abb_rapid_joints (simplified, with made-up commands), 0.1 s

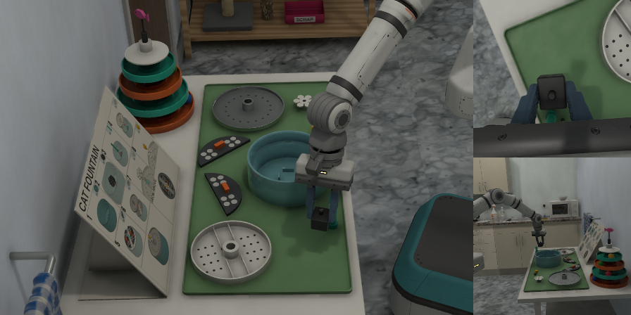R joints -68 57 68 11 43 144, 304 693 108, -3 26 -97, 99 12 0, 34. Torso joints 545. Camera -81 1809 1241, 35 -69 -64, -91 -42 -5
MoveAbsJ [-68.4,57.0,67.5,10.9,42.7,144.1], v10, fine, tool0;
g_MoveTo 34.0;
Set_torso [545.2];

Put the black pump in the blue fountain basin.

MoveAbsJ [-65.3,52.0,72.1,12.4,44.0,137.7], v300, fine, tool0;
g_MoveTo 0.5;
